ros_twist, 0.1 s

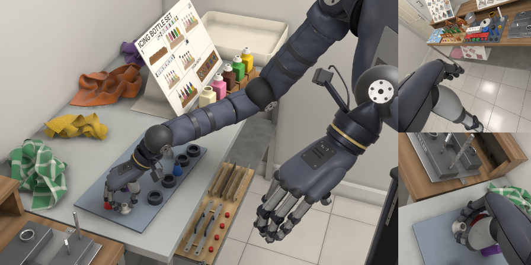R 634 -307 34, 0 0 -100, 97 -24 0, 16, tips 15 30 124, 23 61 125, 6 61 125, -10 40 66, -22 39 59. L 498 202 437, 0 0 -100, -100 0 0, 96, tips 15 12 123, 21 -106 124, 4 -106 125, -13 -107 122, -28 -104 102. Camera 856 610 997, -34 -71 -62, -90 44 0

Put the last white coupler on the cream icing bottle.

right_twist: {linear: {x: 0.000, y: 0.000, z: 0.000}, angular: {x: 0.00, y: 0.00, z: 0.00}}
right_gripper: {position: 0.009}
right_thumb: {thumb_x: 0.000, thumb_y: 0.015, thumb_z: 0.000}
right_index: {index_x: 0.000, index_y: -0.014, index_z: 0.000}
right_middle: {middle_x: 0.000, middle_y: -0.015, middle_z: 0.000}
right_ring: {ring_x: 0.000, ring_y: 0.000, ring_z: 0.000}
right_little: {little_x: 0.000, little_y: 0.000, little_z: 0.000}
left_twist: {linear: {x: 0.000, y: 0.000, z: 0.000}, angular: {x: 0.00, y: 0.00, z: 0.00}}
left_gripper: {position: 0.096}
left_thumb: {thumb_x: 0.000, thumb_y: 0.000, thumb_z: 0.000}
left_index: {index_x: 0.000, index_y: 0.000, index_z: 0.000}
left_middle: {middle_x: 0.000, middle_y: 0.000, middle_z: 0.000}
left_ring: {ring_x: 0.000, ring_y: 0.000, ring_z: 0.000}
left_little: {little_x: 0.000, little_y: 0.000, little_z: 0.000}
